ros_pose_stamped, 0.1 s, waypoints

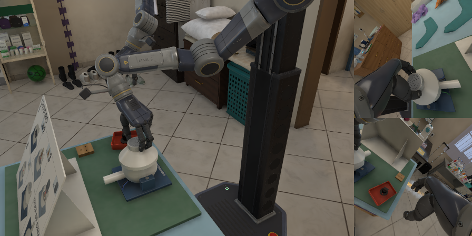R 432 -210 215, 1 0 -100, 100 0 1, 68, tips 15 5 124, 24 89 126, 7 88 126, -10 40 66, -22 39 59. L 501 83 156, 0 0 -100, 33 -94 0, 48, tips 15 -13 125, 24 -76 125, 6 -77 126, -10 -43 56, -22 -41 51. Base. Camera 717 772 666, -39 -76 -52, -88 47 -3
right_pose: {position: {x: 0.4317, y: -0.2097, z: 0.2152}, orientation: {x: 0.706, y: 0.708, z: 0.003, w: 0.003}}
right_gripper: {position: 0.0680}
right_thumb: {thumb_x: 0.0145, thumb_y: 0.0052, thumb_z: 0.1243}
right_index: {index_x: 0.0241, index_y: 0.0885, index_z: 0.1257}
right_middle: {middle_x: 0.0066, middle_y: 0.0880, middle_z: 0.1255}
right_ring: {ring_x: -0.0098, ring_y: 0.0400, ring_z: 0.0659}
right_little: {little_x: -0.0216, little_y: 0.0394, little_z: 0.0592}
left_pose: {position: {x: 0.5015, y: 0.0826, z: 0.1563}, orientation: {x: 0.986, y: 0.168, z: 0.001, w: 0.000}}
left_gripper: {position: 0.0481}
left_thumb: {thumb_x: 0.0153, thumb_y: -0.0132, thumb_z: 0.1245}
left_index: {index_x: 0.0240, index_y: -0.0758, index_z: 0.1255}
left_middle: {middle_x: 0.0063, middle_y: -0.0768, middle_z: 0.1257}
left_ring: {ring_x: -0.0099, ring_y: -0.0427, ring_z: 0.0558}
left_little: {little_x: -0.0217, little_y: -0.0415, little_z: 0.0509}
base: {forward: 0.0000, left: 0.0000, turn_left: 0.000}

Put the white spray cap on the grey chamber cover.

right_pose: {position: {x: 0.4317, y: -0.2102, z: 0.2151}, orientation: {x: 0.706, y: 0.708, z: 0.000, w: 0.001}}
right_gripper: {position: 0.0687}
right_thumb: {thumb_x: 0.0146, thumb_y: 0.0057, thumb_z: 0.1242}
right_index: {index_x: 0.0240, index_y: 0.0880, index_z: 0.1257}
right_middle: {middle_x: 0.0065, middle_y: 0.0878, middle_z: 0.1255}
right_ring: {ring_x: -0.0099, ring_y: 0.0407, ring_z: 0.0651}
right_little: {little_x: -0.0212, little_y: 0.0393, little_z: 0.0593}
left_pose: {position: {x: 0.5013, y: 0.0817, z: 0.1526}, orientation: {x: 0.993, y: -0.118, z: 0.001, w: 0.001}}
left_gripper: {position: 0.0326}
left_thumb: {thumb_x: 0.0168, thumb_y: -0.0402, thumb_z: 0.1195}
left_index: {index_x: 0.0223, index_y: -0.0631, index_z: 0.1235}
left_middle: {middle_x: 0.0061, middle_y: -0.0629, middle_z: 0.1217}
left_ring: {ring_x: -0.0101, ring_y: -0.0421, ring_z: 0.0561}
left_little: {little_x: -0.0213, little_y: -0.0415, little_z: 0.0510}
base: {forward: 0.0003, left: 0.0005, turn_left: 0.000}
